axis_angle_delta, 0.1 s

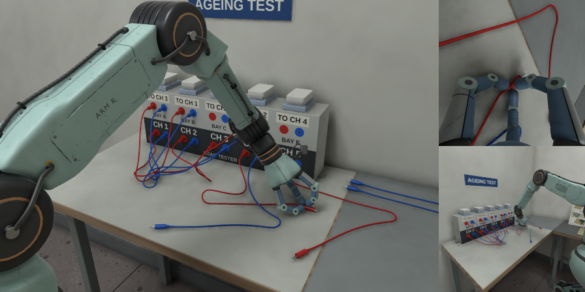R 569 -165 7, 13 -59 -80, -78 -55 29, 12, tips 0 -14 132, 12 7 133, -11 10 132. Base. Camera -153 -468 546, 71 56 -43, 61 -79 -3

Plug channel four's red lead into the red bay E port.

position: -0.1 -0.2 -0.8; rotation: -0.75 0.57 0.33 0.9; gripper: 0.4; thumb: 0.0 0.4 0.0; index: -0.3 -0.2 -0.1; middle: 0.2 -0.5 0.0
base: 0.0 0.0 0.0
